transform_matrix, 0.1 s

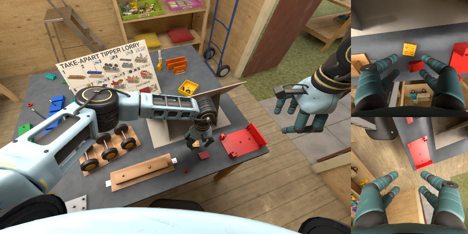R 362 -291 1131, 2 -8 -100, 100 3 1, 44, tips 18 -30 131, 19 30 131, -19 30 131, -19 -30 131. L 395 -77 867, -8 -3 -100, 27 -96 0, 44, tips 18 30 131, 19 -30 131, -19 -30 131, -19 30 131. Base. Head 4 56. Camera 124 3 1467, 56 4 -83, 7 -100 0
right matrix: -0.032 0.999 0.017 0.362 0.996 0.034 -0.083 -0.291 -0.084 0.014 -0.996 1.131; gripper: 0.044; thumb: 0.018 -0.030 0.131; index: 0.019 0.030 0.131; middle: -0.019 0.030 0.131; ring: -0.019 -0.030 0.131
left matrix: 0.958 0.274 -0.081 0.395 0.273 -0.962 -0.027 -0.077 -0.085 0.004 -0.996 0.867; gripper: 0.044; thumb: 0.018 0.030 0.131; index: 0.019 -0.030 0.131; middle: -0.019 -0.030 0.131; ring: -0.019 0.030 0.131
base: 0.000 0.000 0.000
head: 0.072 0.978

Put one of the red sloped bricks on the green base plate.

right matrix: -0.033 0.999 0.017 0.362 0.996 0.034 -0.085 -0.291 -0.085 0.015 -0.996 1.131
left matrix: 0.958 0.274 -0.081 0.395 0.273 -0.962 -0.027 -0.077 -0.085 0.004 -0.996 0.860; middle: -0.019 -0.031 0.131
